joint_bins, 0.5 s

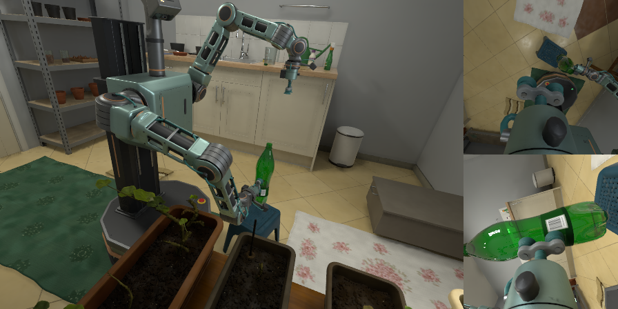R joints 79 -2 19 75 -65 5 4, 494 120 488, 14 98 -10, -2 -10 -99, 0. L joints 161 12 7 94 33 -65 -27, 524 320 891, 0 0 -100, 0 -100 0, 40. Torso joints 356. Camera 669 -770 1088, -31 84 -45, 92 37 7

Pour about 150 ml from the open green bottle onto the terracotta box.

203 143 104 167 132 78 157 0 128 128 128 128 128 128 128 255 128
